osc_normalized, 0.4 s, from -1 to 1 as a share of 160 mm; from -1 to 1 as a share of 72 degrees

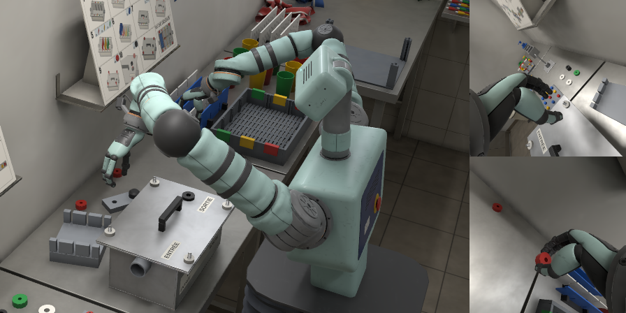R 538 -347 139, 1 0 -100, 100 -9 1, 21, tips 14 23 104, 20 55 105, 6 57 105. L 488 190 266, 0 1 -100, -12 -99 -1, 39, tips 12 -14 105, 20 -65 105, 6 -65 105. Base. Camera -190 1501 1256, 25 -81 -53, -93 -36 11

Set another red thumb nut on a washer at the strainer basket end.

[-0.346, 0.061, 0.517, 0.000, 0.000, 0.000, 0.85, 0.000, 0.000, 0.000, 0.000, -0.007, 0.000, -0.005, -0.007, -0.001, 0.155, -0.691, -0.167, 0.000, 0.000, -0.185, 0.04, 0.000, 0.000, 0.000, 0.000, 0.000, 0.000, 0.000, 0.000, 0.000, 0.000, 0.000, 0.000]
